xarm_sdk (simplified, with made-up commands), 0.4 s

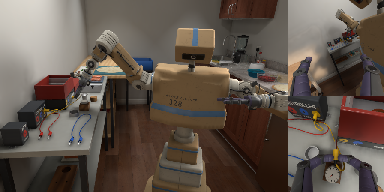R 103 -679 80, 24 -43 -87, -88 -48 -1, 8, tips 0 -13 130, 0 11 131. L 258 151 215, 7 -99 -7, -96 -5 -27, 126, tips 0 75 146, 0 -74 147. Base. Camera 1151 4 525, -92 -22 -34, -24 97 3
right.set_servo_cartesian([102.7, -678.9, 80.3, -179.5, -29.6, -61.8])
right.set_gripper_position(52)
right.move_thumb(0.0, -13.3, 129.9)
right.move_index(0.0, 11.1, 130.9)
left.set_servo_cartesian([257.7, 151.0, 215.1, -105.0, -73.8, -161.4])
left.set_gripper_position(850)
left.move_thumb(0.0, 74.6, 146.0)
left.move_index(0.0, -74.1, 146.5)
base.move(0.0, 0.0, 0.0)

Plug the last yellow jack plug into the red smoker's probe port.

right.set_servo_cartesian([87.3, -690.0, 51.9, -180.4, -28.8, -69.6])
right.set_gripper_position(0)
right.move_thumb(0.0, -2.0, 122.9)
right.move_index(0.0, -7.7, 117.9)
left.set_servo_cartesian([257.9, 150.7, 215.0, -104.9, -73.9, -161.5])
